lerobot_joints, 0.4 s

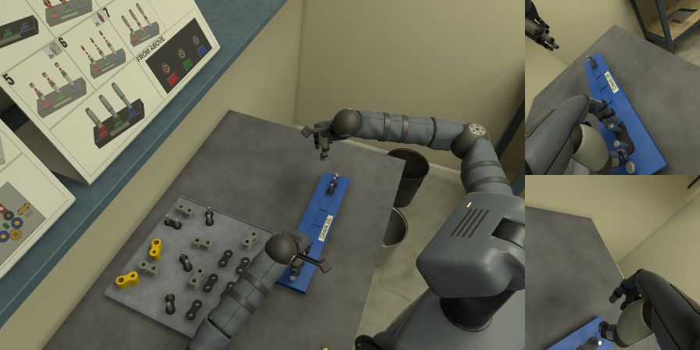R joints 93 43 -88 93 57 -83 74, 641 -238 163, 0 0 -100, 92 -38 0, 20, tips 15 22 124, 15 70 125, 6 44 74, -10 40 66, -21 39 59. L joints 54 34 -64 122 56 -72 16, 427 11 53, 0 -1 -100, -49 87 -1, 42, tips 15 -19 124, 24 -76 126, 6 -75 125, -10 -41 63, -21 -39 58. Torso joints 679. Base. Camera 0 452 1056, 55 -40 -74, -59 -81 1
{"right_j1.pos": 93.3, "right_j2.pos": 43.2, "right_j3.pos": -87.9, "right_j4.pos": 93.1, "right_j5.pos": 57.0, "right_j6.pos": -83.0, "right_j7.pos": 73.6, "right_grip.pos": 20, "right_thumb_x.pos": 15.2, "right_thumb_y.pos": 22.3, "right_thumb_z.pos": 124.2, "right_index_x.pos": 15.4, "right_index_y.pos": 70.1, "right_index_z.pos": 125.3, "right_middle_x.pos": 6.2, "right_middle_y.pos": 43.7, "right_middle_z.pos": 73.8, "right_ring_x.pos": -9.8, "right_ring_y.pos": 40.5, "right_ring_z.pos": 65.6, "right_little_x.pos": -21.0, "right_little_y.pos": 38.9, "right_little_z.pos": 59.5, "left_j1.pos": 53.8, "left_j2.pos": 34.3, "left_j3.pos": -63.7, "left_j4.pos": 121.7, "left_j5.pos": 56.4, "left_j6.pos": -71.9, "left_j7.pos": 16.3, "left_grip.pos": 44, "left_thumb_x.pos": 15.1, "left_thumb_y.pos": -18.5, "left_thumb_z.pos": 124.3, "left_index_x.pos": 24.2, "left_index_y.pos": -75.7, "left_index_z.pos": 125.7, "left_middle_x.pos": 6.2, "left_middle_y.pos": -75.2, "left_middle_z.pos": 125.1, "left_ring_x.pos": -9.5, "left_ring_y.pos": -41.3, "left_ring_z.pos": 63.3, "left_little_x.pos": -21.0, "left_little_y.pos": -38.6, "left_little_z.pos": 58.4, "t1.pos": 678.8, "forward.pos": 0.0, "left.pos": 0.0, "turn_left.pos": 0.0}

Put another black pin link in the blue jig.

{"right_j1.pos": 93.3, "right_j2.pos": 43.1, "right_j3.pos": -87.9, "right_j4.pos": 93.1, "right_j5.pos": 57.0, "right_j6.pos": -83.0, "right_j7.pos": 73.7, "right_grip.pos": 19, "right_thumb_x.pos": 15.4, "right_thumb_y.pos": 23.6, "right_thumb_z.pos": 124.7, "right_index_x.pos": 15.5, "right_index_y.pos": 70.3, "right_index_z.pos": 125.8, "right_middle_x.pos": 6.2, "right_middle_y.pos": 43.6, "right_middle_z.pos": 74.2, "right_ring_x.pos": -9.8, "right_ring_y.pos": 40.2, "right_ring_z.pos": 66.3, "right_little_x.pos": -20.9, "right_little_y.pos": 38.9, "right_little_z.pos": 58.6, "left_j1.pos": 57.7, "left_j2.pos": 34.5, "left_j3.pos": -60.7, "left_j4.pos": 122.8, "left_j5.pos": 60.4, "left_j6.pos": -75.8, "left_j7.pos": 18.6, "left_grip.pos": 44, "left_thumb_x.pos": 15.2, "left_thumb_y.pos": -18.3, "left_thumb_z.pos": 124.3, "left_index_x.pos": 24.1, "left_index_y.pos": -75.0, "left_index_z.pos": 125.7, "left_middle_x.pos": 6.2, "left_middle_y.pos": -74.8, "left_middle_z.pos": 125.0, "left_ring_x.pos": -10.5, "left_ring_y.pos": -41.3, "left_ring_z.pos": 64.9, "left_little_x.pos": -21.0, "left_little_y.pos": -38.6, "left_little_z.pos": 59.0, "t1.pos": 678.9, "forward.pos": 0.0, "left.pos": 0.0, "turn_left.pos": 0.0}
